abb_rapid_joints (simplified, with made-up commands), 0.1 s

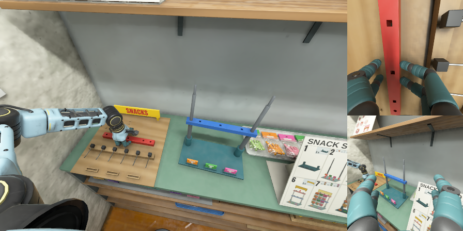R joints 53 137 -88 127 28 59 142, 331 -378 382, 74 67 -5, 67 -74 0, 112, tips 19 -66 131, 19 66 131, -19 66 131, -19 -66 131. L joints 71 72 -104 94 77 -54 38, 436 405 24, 8 2 -100, -98 -17 -9, 37, tips 18 -3 125, 19 -56 131, -19 -56 131, -19 -3 123. Torso joints 783. Base. Head 20 46. Camera 127 27 664, 65 24 -72, 34 -94 0
T_ROB_R: MoveAbsJ [53.5,137.5,-87.7,127.0,27.8,59.4,141.6], v10, fine, tool0;
T_ROB_R: g_MoveTo 111.7;
T_ROB_R: Set_thumb [18.7,-65.9,131.3];
T_ROB_R: Set_index [18.6,65.8,131.1];
T_ROB_R: Set_middle [-18.6,66.4,131.0];
T_ROB_R: Set_ring [-18.6,-66.2,131.0];
T_ROB_L: MoveAbsJ [70.9,71.7,-104.2,94.2,76.6,-54.4,37.7], v10, fine, tool0;
T_ROB_L: g_MoveTo 36.9;
T_ROB_L: Set_thumb [18.0,-2.8,125.2];
T_ROB_L: Set_index [18.6,-55.9,130.7];
T_ROB_L: Set_middle [-18.6,-56.0,131.1];
T_ROB_L: Set_ring [-18.6,-3.5,122.9];
Set_torso [782.8];
Set_base [0.0,0.0,0.0];
Set_head [19.9,46.1];

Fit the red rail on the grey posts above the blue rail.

T_ROB_R: Set_thumb [18.7,-66.2,130.6];
T_ROB_R: Set_index [18.6,66.1,130.5];
T_ROB_R: Set_ring [-18.6,-66.1,131.0];
T_ROB_L: MoveAbsJ [70.2,72.6,-104.5,95.6,73.1,-51.5,40.2], v60, fine, tool0;
T_ROB_L: g_MoveTo 36.8;
T_ROB_L: Set_thumb [19.0,-2.8,125.2];
T_ROB_L: Set_index [18.6,-55.1,130.9];
T_ROB_L: Set_middle [-18.6,-55.6,131.9];
T_ROB_L: Set_ring [-18.6,-3.4,122.5];
Set_base [0.0,-0.1,0.0];
